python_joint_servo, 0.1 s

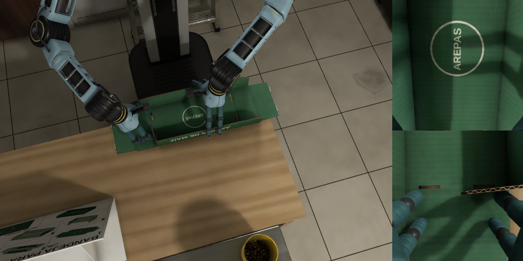R joints 40 39 -40 83 -107 85 -153, 517 -195 30, 1 41 -91, 100 -3 0, 77, tips 19 -46 131, 19 48 131, -19 46 131, -19 -46 131. L joints 86 18 -106 75 -80 61 -128, 519 13 49, 0 -25 -97, -100 2 0, 112, tips 18 94 113, 19 -94 113, -19 -94 113, -19 94 113. Torso joints 690. Base. Camera 997 -146 1165, -34 9 -93, 26 96 0
right.servo_j([0.691, 0.678, -0.703, 1.451, -1.864, 1.478, -2.670])
right.gripper.move(0.077)
right.move_thumb(0.019, -0.046, 0.131)
right.move_index(0.019, 0.048, 0.131)
right.move_middle(-0.019, 0.046, 0.131)
right.move_ring(-0.019, -0.046, 0.131)
left.servo_j([1.504, 0.322, -1.847, 1.307, -1.393, 1.061, -2.233])
left.gripper.move(0.112)
left.move_thumb(0.018, 0.094, 0.113)
left.move_index(0.019, -0.094, 0.113)
left.move_middle(-0.019, -0.094, 0.113)
left.move_ring(-0.019, 0.094, 0.113)
torso.move(0.690)
base.move(0.000, 0.000, 0.000)

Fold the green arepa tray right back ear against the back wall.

right.servo_j([0.717, 0.602, -0.750, 1.459, -1.905, 1.473, -2.591])
right.gripper.move(0.074)
right.move_thumb(0.019, -0.045, 0.131)
right.move_index(0.019, 0.044, 0.132)
right.move_ring(-0.019, -0.045, 0.131)
left.servo_j([1.488, 0.323, -1.850, 1.300, -1.397, 1.041, -2.242])
left.move_middle(-0.019, -0.092, 0.114)
left.move_ring(-0.019, 0.093, 0.113)
